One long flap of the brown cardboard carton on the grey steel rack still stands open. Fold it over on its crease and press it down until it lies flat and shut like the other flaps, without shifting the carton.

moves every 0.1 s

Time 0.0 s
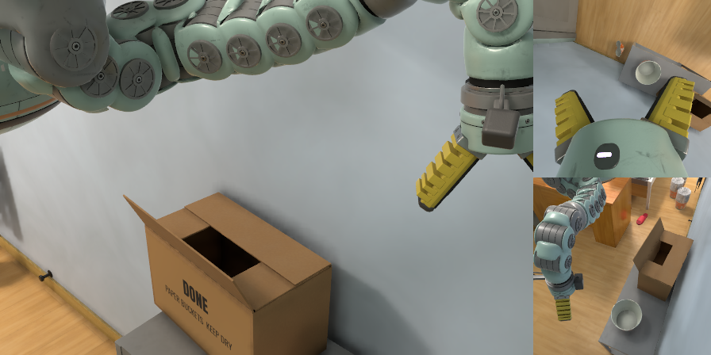C529 R556570366510598485403513519087e518529394

R500500500500500500460
R502506505499498500460
R506515514497495499460
R508522520495492499500
R507524521495491499460
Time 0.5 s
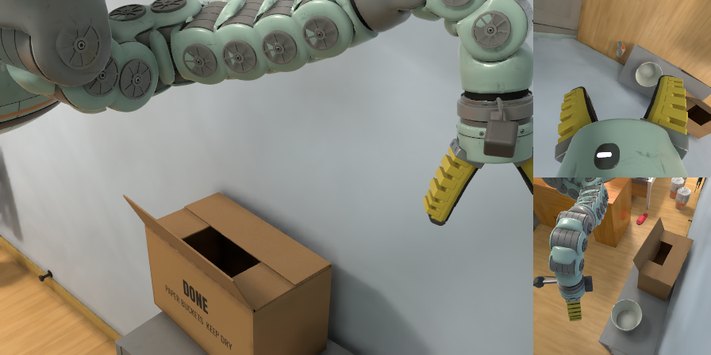C529 R559577372512598482402514511073e517533398

R506523519495491499460
R506522519496492498460
R506521518496492498460e496548492
R504524517495491498460e495548486
R503527520496489499460e494539488
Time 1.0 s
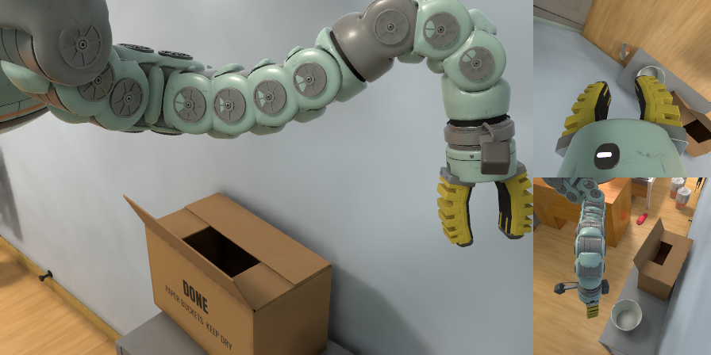C529 R561588381518595476402517495032e515550400

R502527518497490499464e494529492
R503528518497489498500e492528490
R501534521496487497500e491533487
R497538521496486497500e490538483
R494539520497485496500
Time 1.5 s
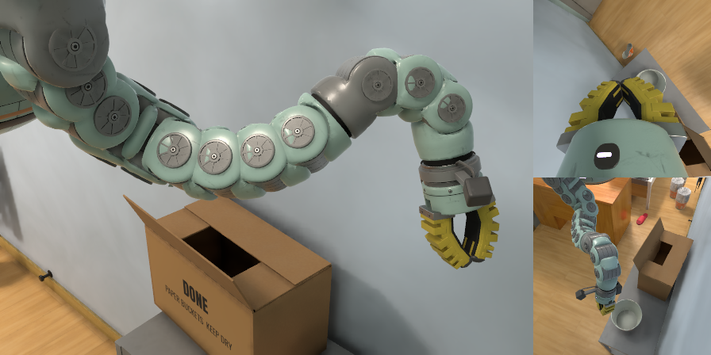C529 R561604391527593474406520473000e511566394

R491539518498484496500
R486541516499483495500
R482542515501482494500
R476543513502482494500
R473540511502482494500
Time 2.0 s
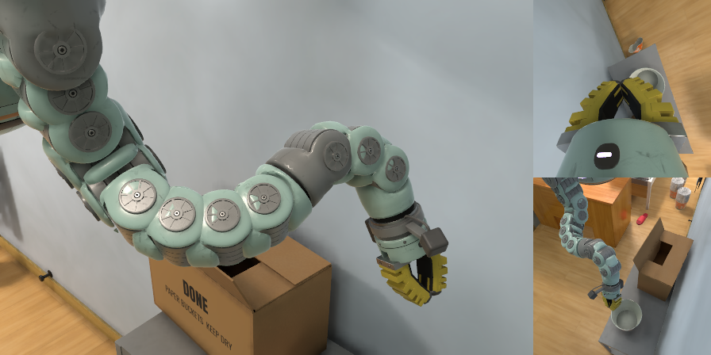C529 R552625399542590484420528446000e500584384

R467539510503481494500e461531475
R463536509504481494500e457530476
R460533508505482494500
R459531508506482494500
R456529509506481495500e452517479
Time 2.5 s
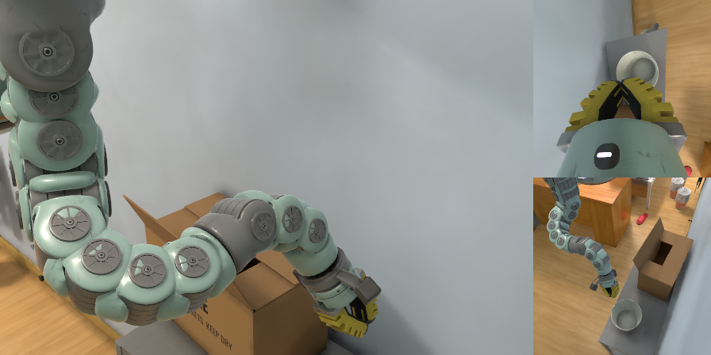C529 R532643404552585506444539427000e479597372

R454527511505481496500e452516483
R453523513505482495500e455511485
R452523514505483496500e461507486
R452521517505483496500e464506488
R453519521504482496500
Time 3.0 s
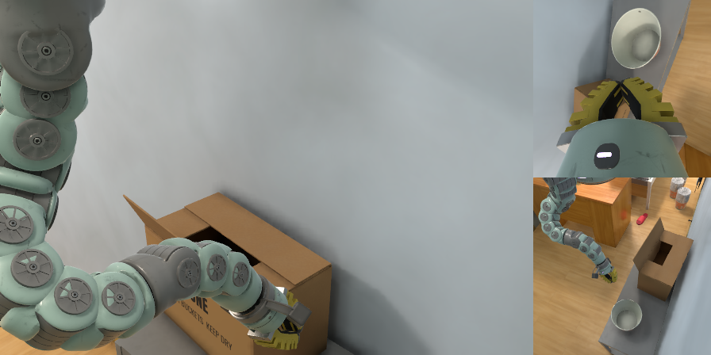C529 R507655412552580529471549418000e457602365

R453517525503483497500
R455516526503484497500
R460513527502485497500
R464512525501487498500
R468509527501488498500
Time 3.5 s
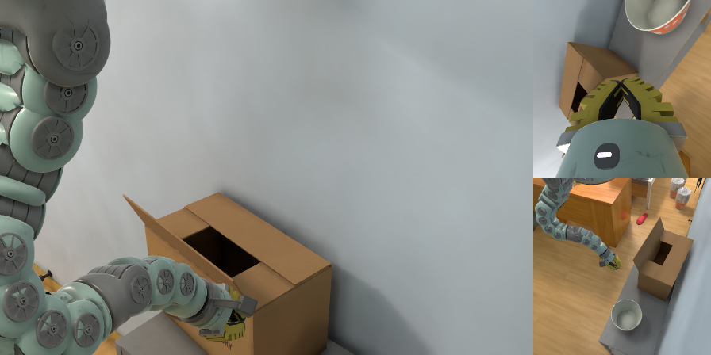C529 R486661425547577544495552415000e444610366

R468509527501488499500e479512515
R468508530500488498500e479509518
R468508535500487498500e481507523
R466509539499486498500
R466509541499487498500
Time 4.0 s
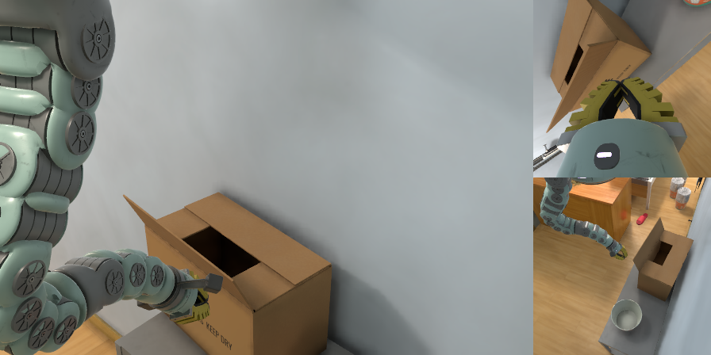C529 R469666442538575553516551416000e434615377

R467507542499487498500
R474506537499489498500
R481504529499491499500
R490502517
R497501506499498500500
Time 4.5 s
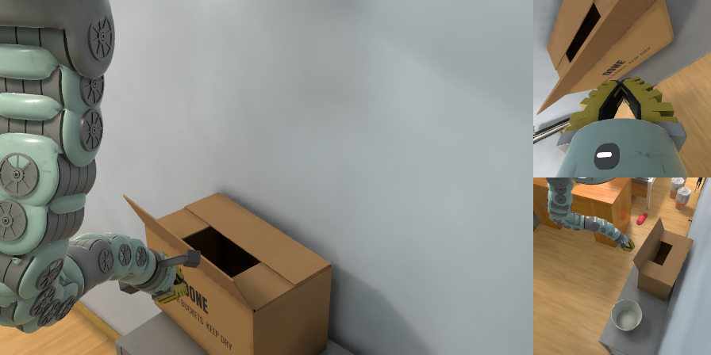C529 R459668457532575557529550418000e429616389

hold
hold
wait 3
R501500500
hold
R501500500
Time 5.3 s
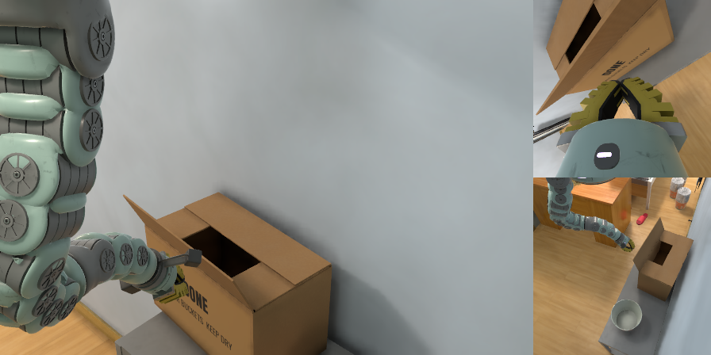C529 R459668457532576557529549418000e430616389

hold
hold
R509496508
R518493516
R526489523
R527490522
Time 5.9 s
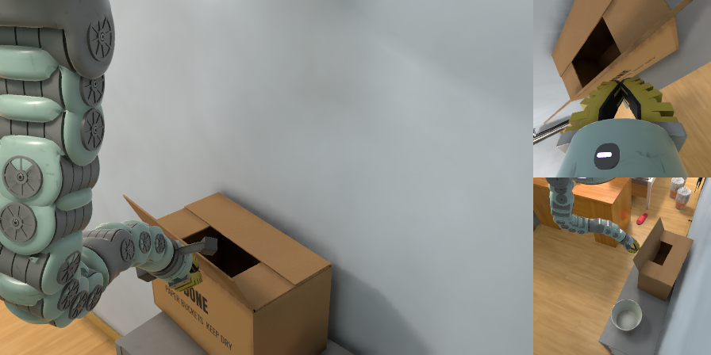C529 R467665463532576557529550418000e436618394

R530488524500501500500
R530490525
R529496524
R530501525500500501500
R528510523
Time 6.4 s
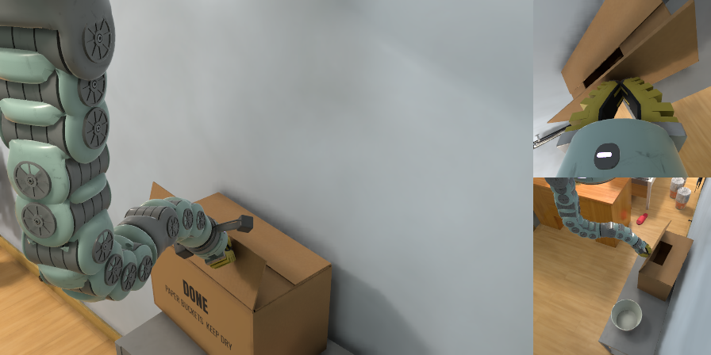C529 R482664476532576557528550418000e450618406

R527515522500501501500
R522521518
R518524514
R512522510
R507519506500501500500
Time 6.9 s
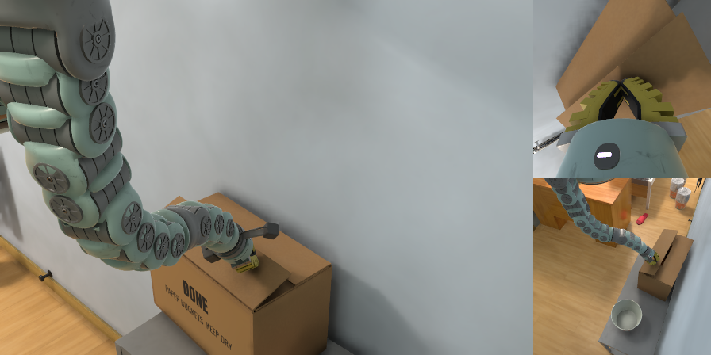C529 R492674484532576557527550418000e460618418

R504516503
R502512502
R501506501
hold
hold
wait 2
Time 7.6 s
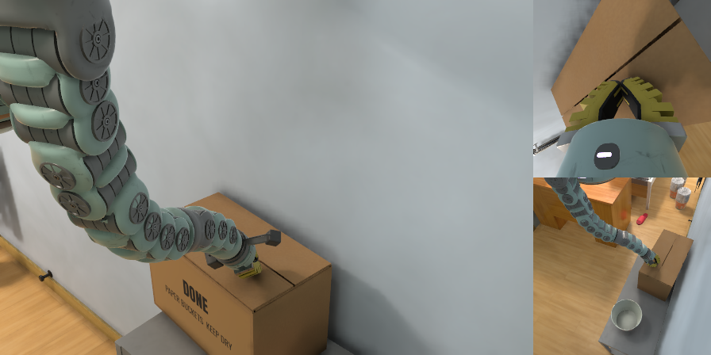C529 R493678485532576557526550418000e461618422

R498490498
R497478496499500501540
R496468494500500500540
R496465492501500500540
R493464487500500500540
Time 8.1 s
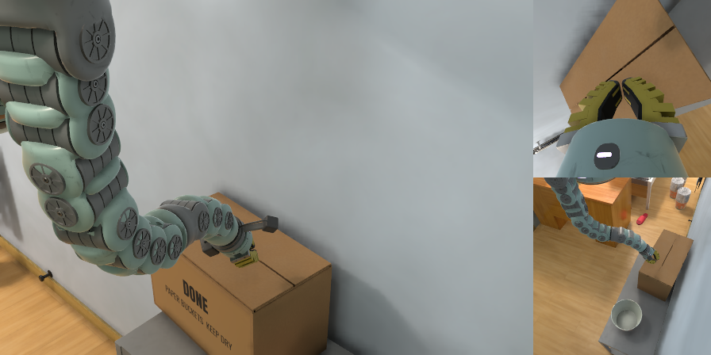C529 R491667482532577556526550417008e459617415

R491461485500500500540
R490464483500500500540
R491470484501500500540
R494480489501500500540
R497491496500500500540
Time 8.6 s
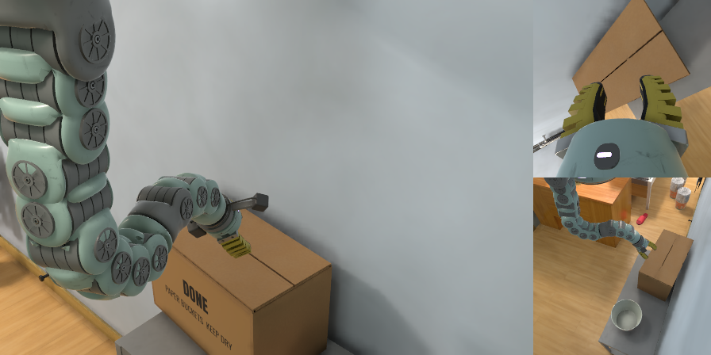C529 R487651474532576556526550417052e456614406

R499497501500500500535
hold
R500499500
hold
hold
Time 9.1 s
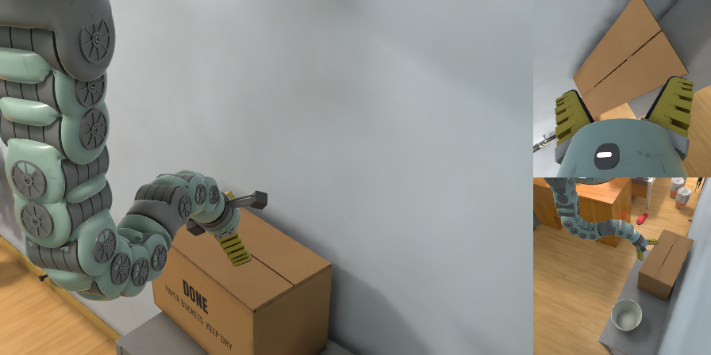C529 R486650474532577556526550417087e456614406

hold
hold
hold
hold
hold
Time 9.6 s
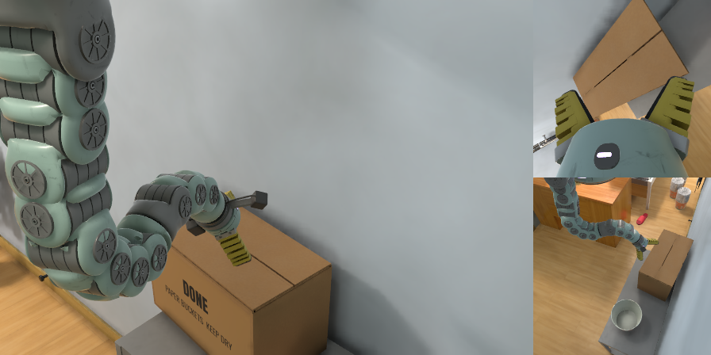C529 R486650474532577556526550417087e456614406

hold
hold
hold
hold
hold
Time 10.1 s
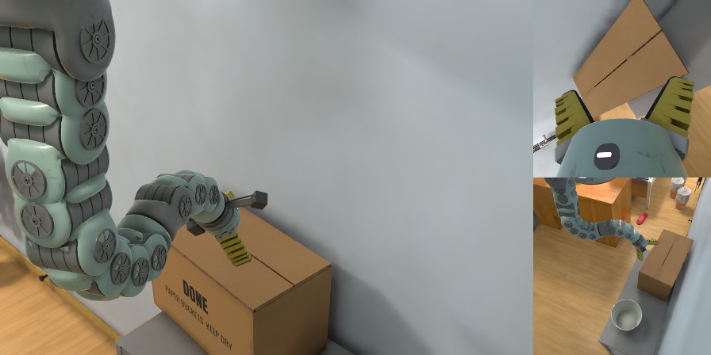C529 R486650474532576556526550417087e456614406

done
